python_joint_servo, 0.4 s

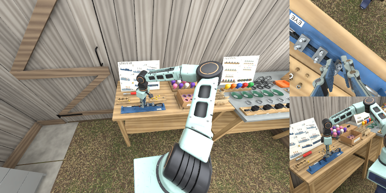R joints 39 68 71 105 -72 67 7, 512 80 82, 0 1 -100, -79 62 0, 18. Torso joints 438. Base. Camera -1 126 725, 68 -8 -73, -12 -99 0
arm.servo_j([0.673, 1.191, 1.244, 1.829, -1.261, 1.170, 0.123])
arm.gripper.move(0.018)
torso.move(0.438)
base.move(0.000, 0.000, 0.000)

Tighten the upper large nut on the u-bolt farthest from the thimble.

arm.servo_j([0.667, 1.202, 1.242, 1.825, -1.274, 1.178, 0.044])
